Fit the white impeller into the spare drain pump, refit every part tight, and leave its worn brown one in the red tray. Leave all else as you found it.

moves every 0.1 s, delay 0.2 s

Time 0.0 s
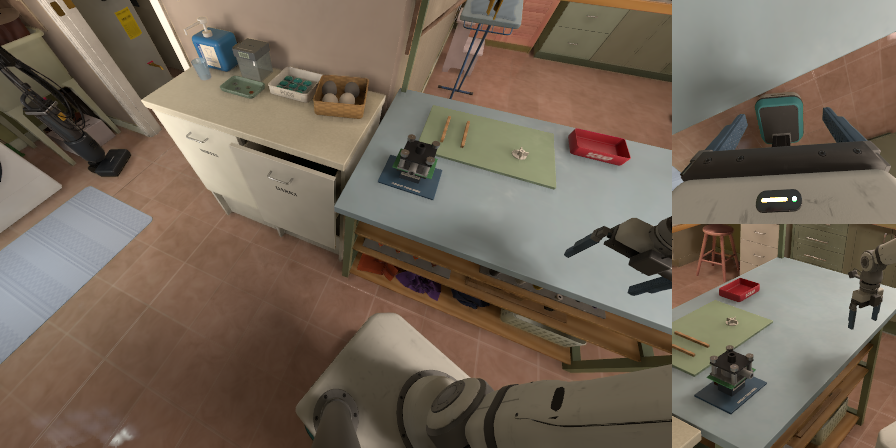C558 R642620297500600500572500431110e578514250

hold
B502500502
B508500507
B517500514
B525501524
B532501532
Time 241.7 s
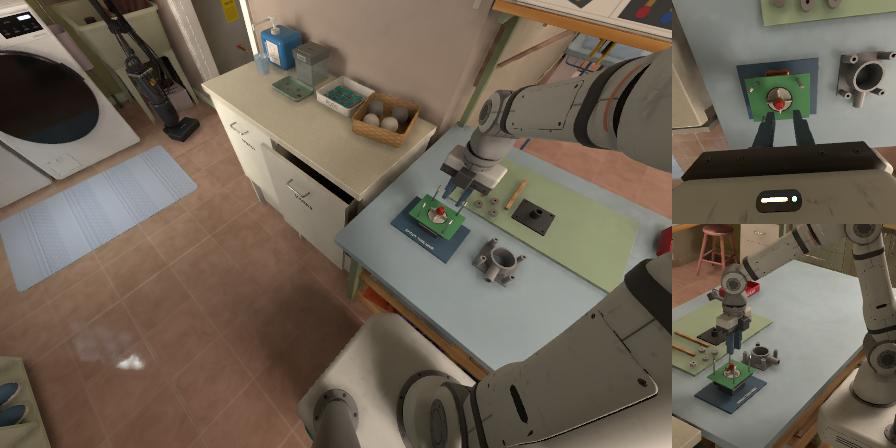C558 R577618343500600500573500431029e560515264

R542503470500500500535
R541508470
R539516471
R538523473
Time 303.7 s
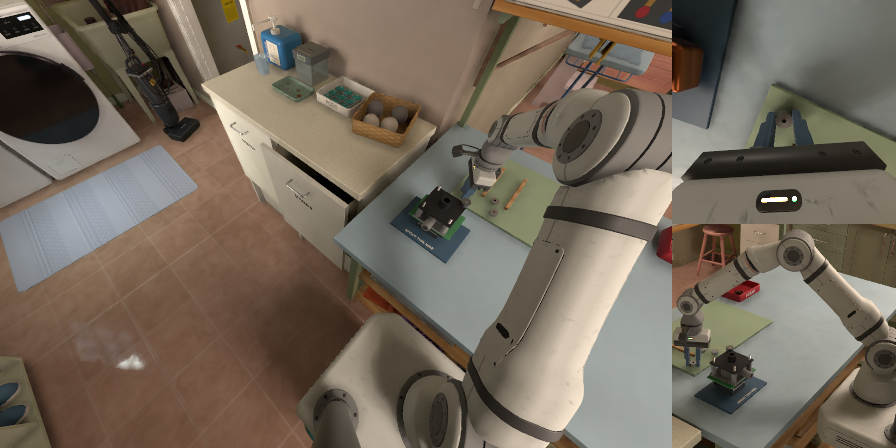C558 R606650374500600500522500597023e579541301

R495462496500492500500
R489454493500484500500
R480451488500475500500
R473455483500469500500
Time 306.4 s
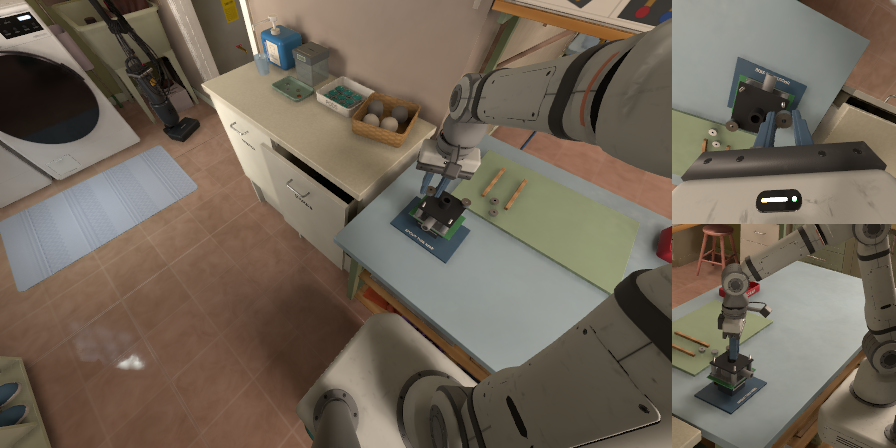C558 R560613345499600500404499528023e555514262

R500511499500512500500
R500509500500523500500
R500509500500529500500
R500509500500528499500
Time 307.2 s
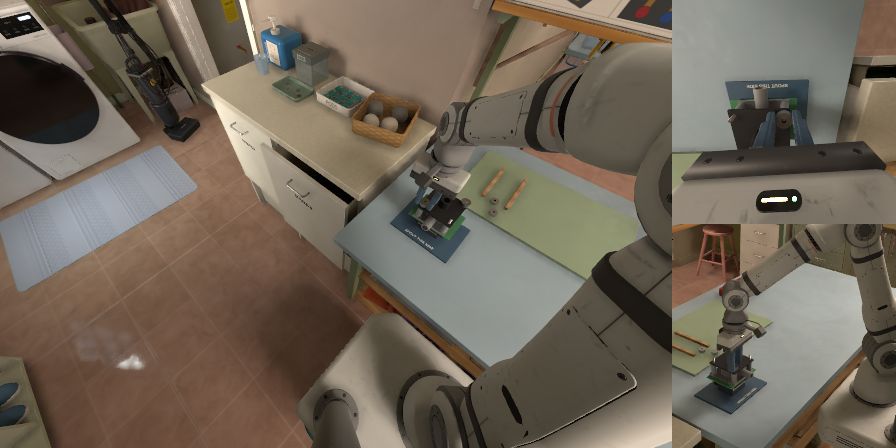C558 R560624345500600500424500565023e555516267

R500501501500524500500
R500501501500549500500
R500501501500561500500
R500501500500562500500
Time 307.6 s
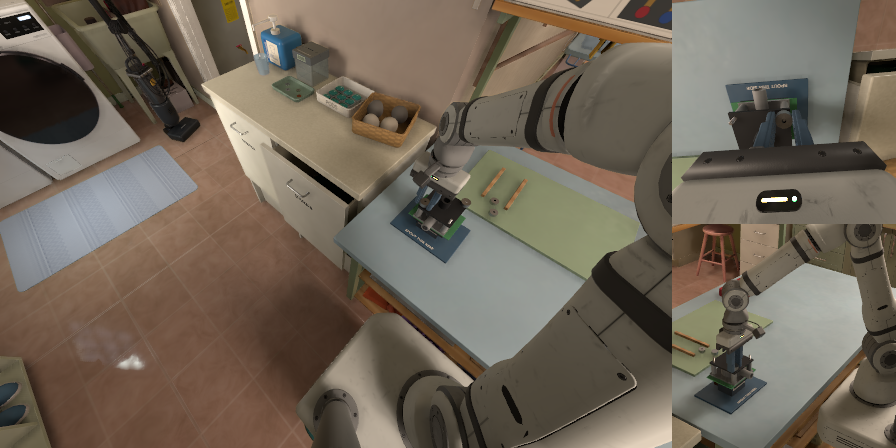C558 R560624345500600500434500575023e555516267

R500501500500562500500
R500501500500562500500
R500501500500562500500
R500501500499561500500
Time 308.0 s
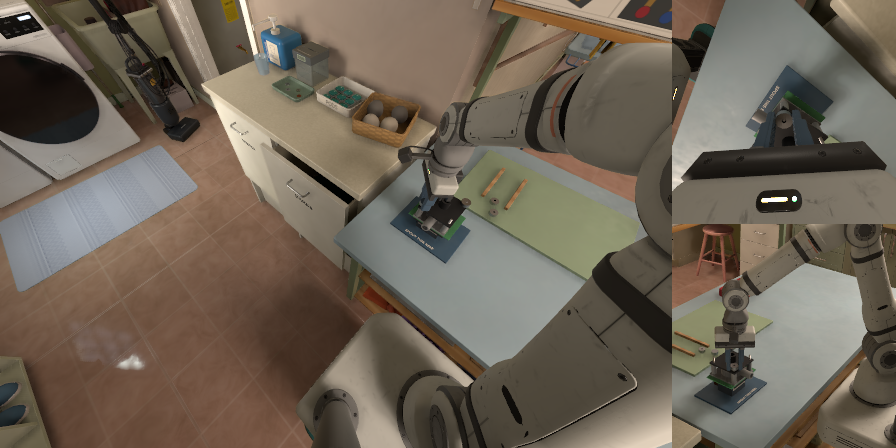C558 R560624345500600501516500599023e555516267

R500501499499561500500
R500501499500562500500
R500501499500562500500
R499501499499562500500
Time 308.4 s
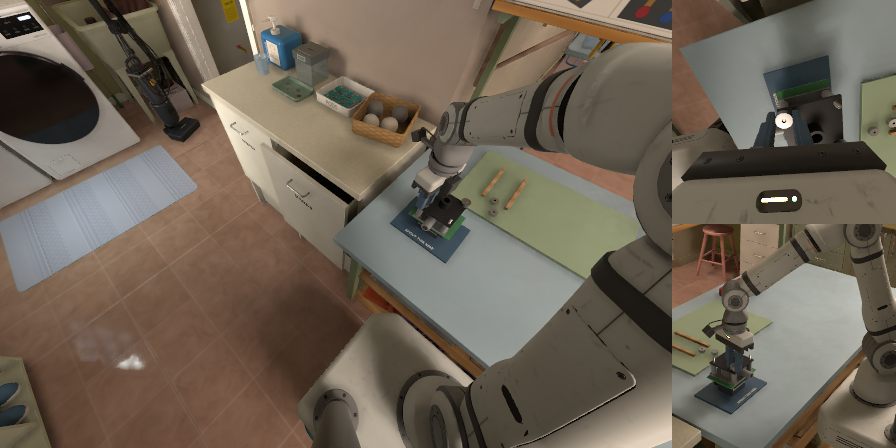C558 R560624345500600500587500550023e555516267

R499501499499562500500
R499501499500562500500
R499501499500561500500
R499501499499561500500
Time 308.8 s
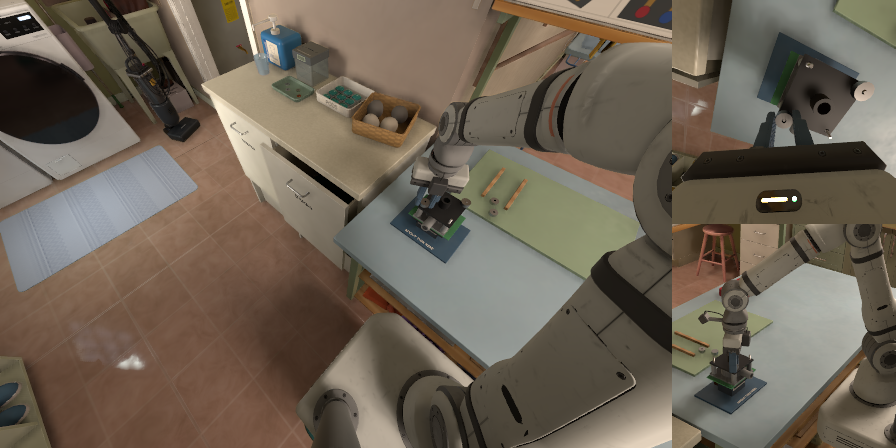C558 R560624345500600500593500463023e555516267

R498501499499562500500
R498501499500562500500
R498501500500561500500
R498501500500561500500
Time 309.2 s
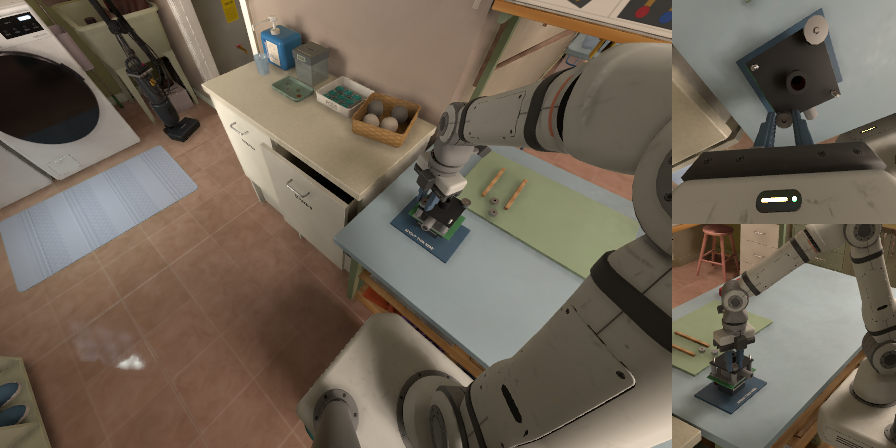C558 R560624345501600500530500405023e555516267

R498501500500562500500
R498501500500562501500
R498501500500562500500
R498501501500558500507
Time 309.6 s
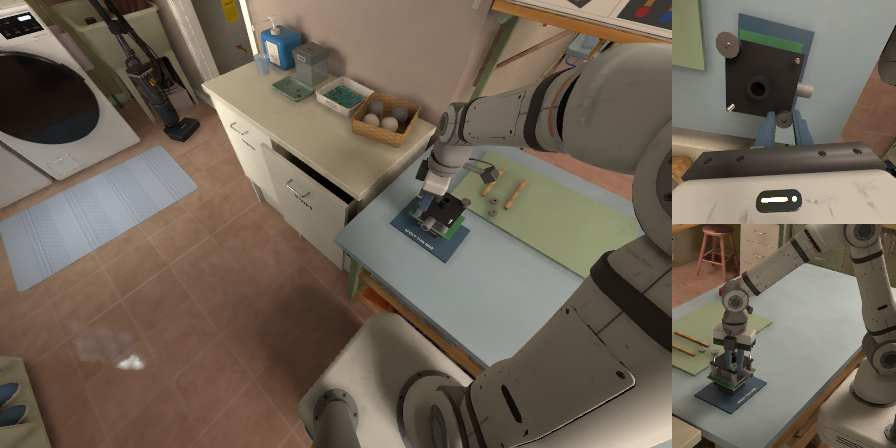C558 R560624345501600500454500411023e555516268

R499501501500537500500
R499501501500511500500
R499501501500479501500
R500500500500453501500
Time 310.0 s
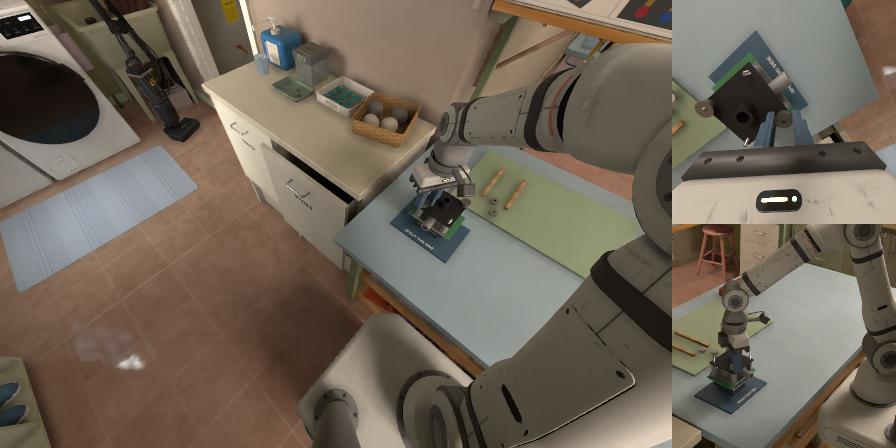C558 R560624345500600500403500475023e555516268

R500499499500441500500
R500499500501439500500
R500500500500439501500
R500500500500439500500
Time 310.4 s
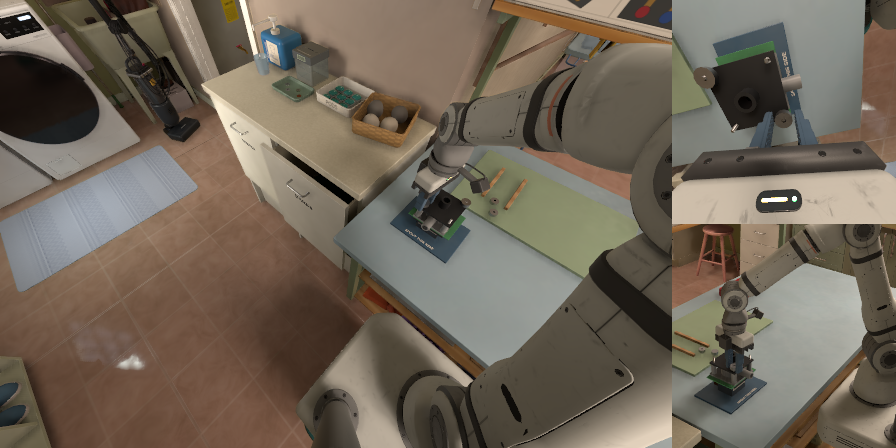C558 R560625345500600499428500431030e555516268

R500500500500439500500
R500500499500439500500
R500500499500439501500
R500500500500439501500
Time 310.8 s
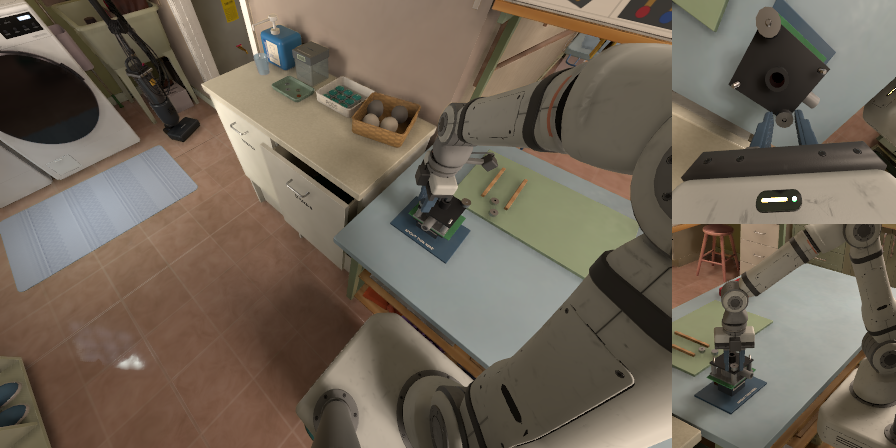C558 R560625345500600500497500400030e555516267

R500499500500439500500
R500499500500439500500
R500500500500439500500
R500500500500439500500
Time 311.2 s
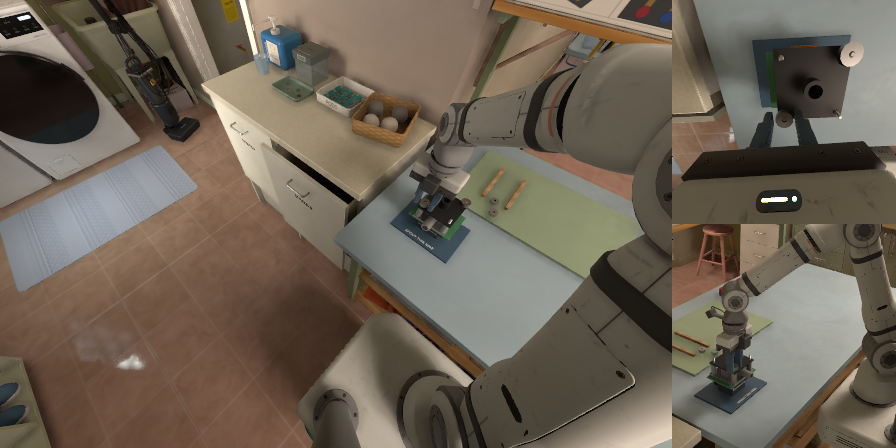C558 R560625345500600500582500443030e555516267

R500500500500439500500
R500500500500439501500
R500500500500439501500
R500500500501439500500
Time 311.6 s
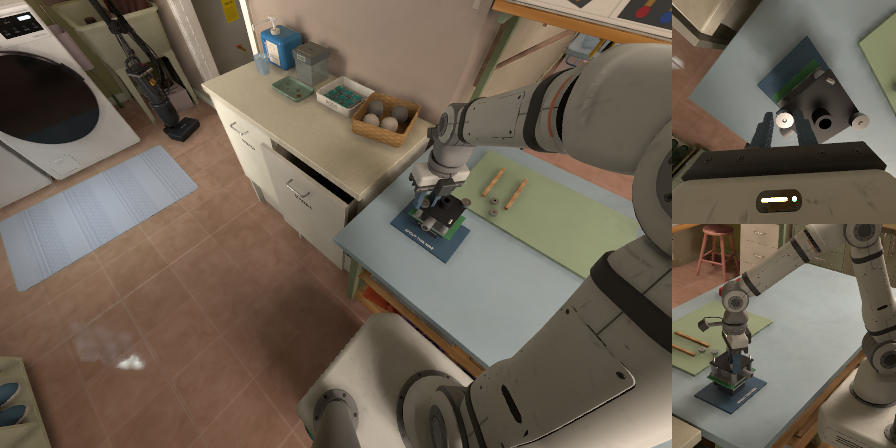C558 R560625345500600500596500528030e555516267

R500500500501439500500
R500500500500439500500
R500500501500439500500
R500500500500439500500
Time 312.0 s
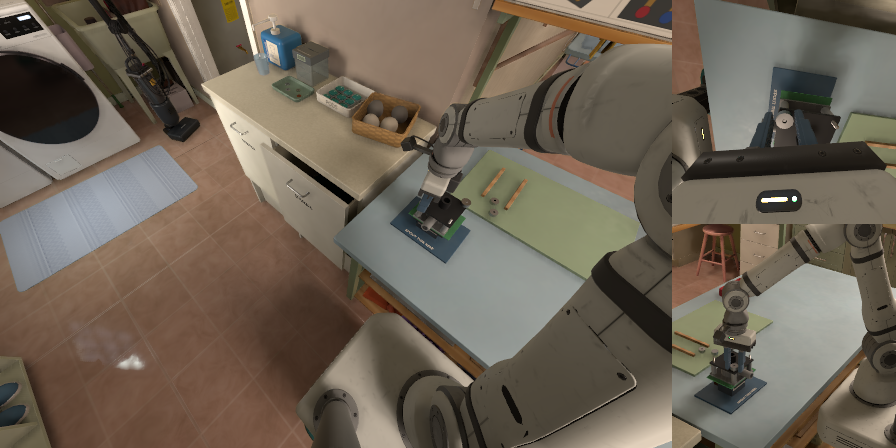C558 R560625345500600500539500592030e555516267

R500499499500439500500
R500499500500439500500
R500500500500439501500
R500500500500443501490
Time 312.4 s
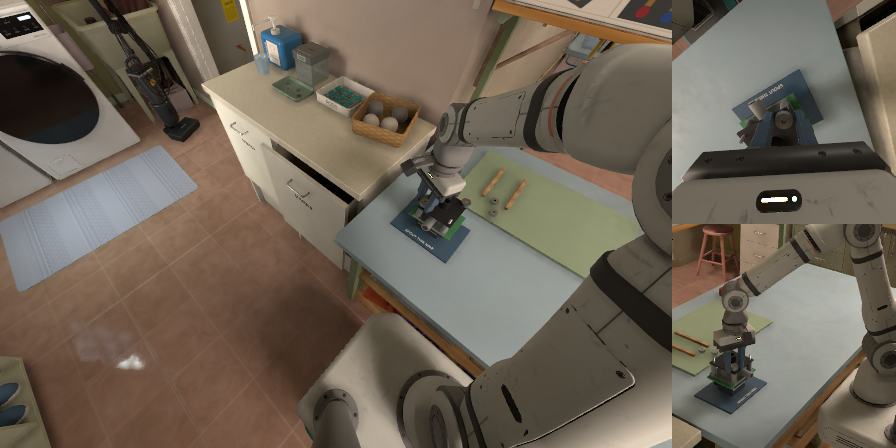C558 R560625345500600500453500589030e555516267

R500500500500463500500
R500500500501485500500
hold
R500500499500500500500
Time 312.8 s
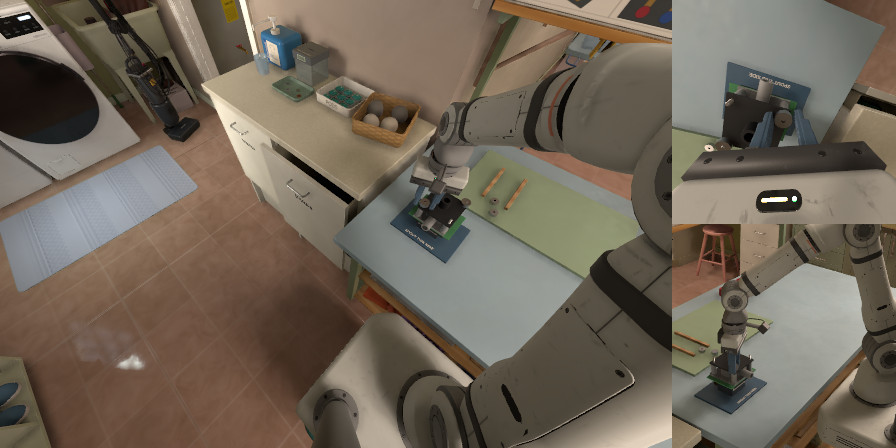C558 R560625345500600500406500533030e555516268

hold
hold
hold
hold
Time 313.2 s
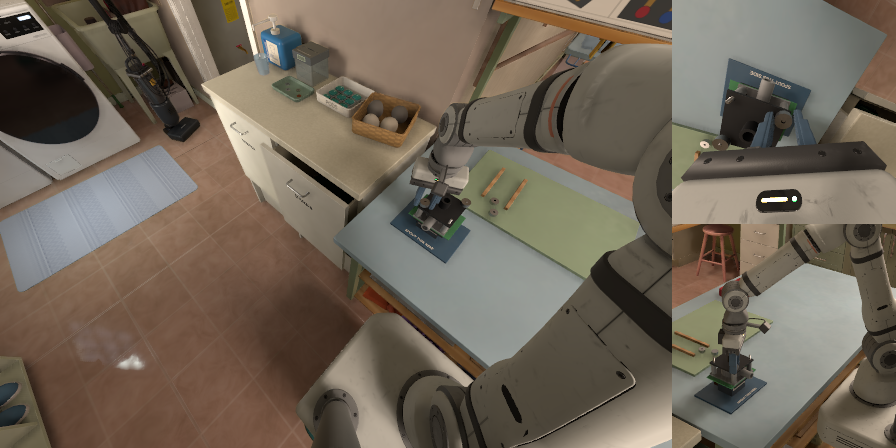C558 R560625345500600500405500530024e555516267

R499499501500524500500
R499499501500549500500
R499499501500561500500
R499499501500562500500
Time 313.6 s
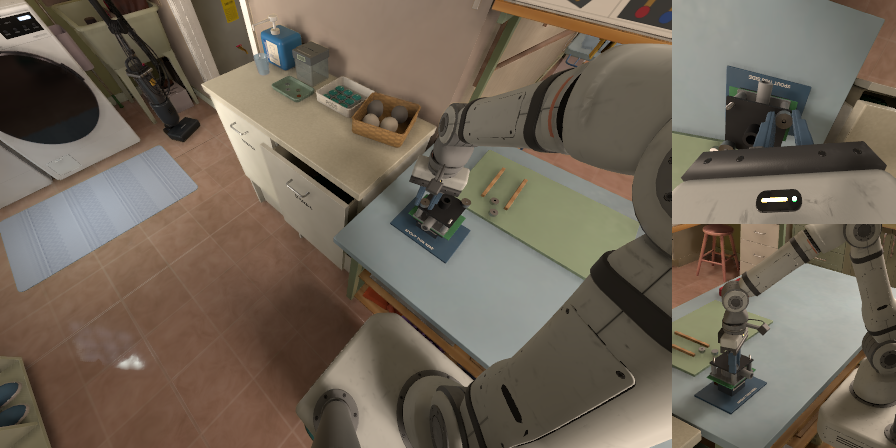C558 R560625345500600500414500551023e555516267

R500499500500562500500
R500499500500562500500
R500499500500561500500
R500499500500561500500
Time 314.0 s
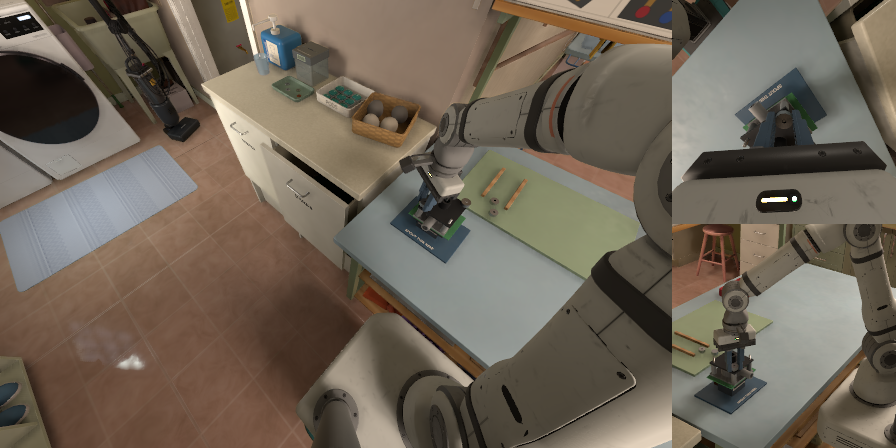C558 R560625345500600500474500597023e555516267

R500499500499561500500
R500499500499561500500
R500499500499561500500
R500499499499561500500
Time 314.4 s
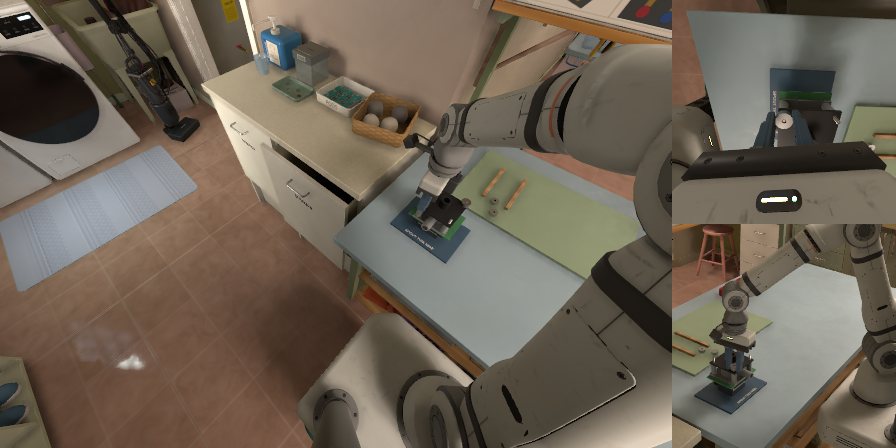C558 R560625345500600501559500581023e555516267

R499500499500561500500
R499500499500561500500
R499499499499561500500
R499499499499561500500
